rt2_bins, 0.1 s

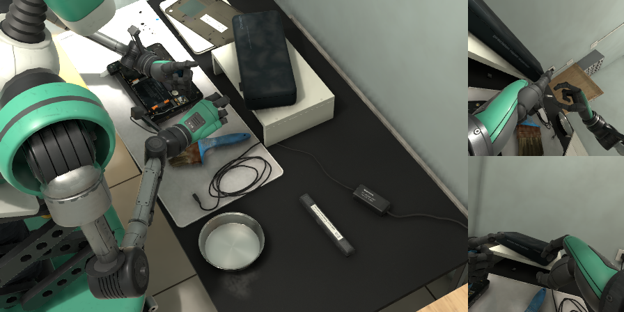R 534 52 146, 57 48 -67, 79 -7 61, 32, tips 15 23 125, 24 70 125, 6 70 125, -10 40 66, -21 39 59. L 494 153 131, -28 -96 4, -96 28 -1, 0, tips 67 -95 80, 23 -42 60, 5 -41 60, -12 -35 48, -29 -43 57. Camera 126 -988 1412, 24 56 -79, 88 -47 -6

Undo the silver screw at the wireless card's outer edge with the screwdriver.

0 128 128 128 128 128 128 171 128 128 128 128 128 128 128 128 128 128 128 128 128 128 128 125 130 128 128 129 113 255 128 128 128 128 128 128 128 128 128 128 128 128 128 128 128
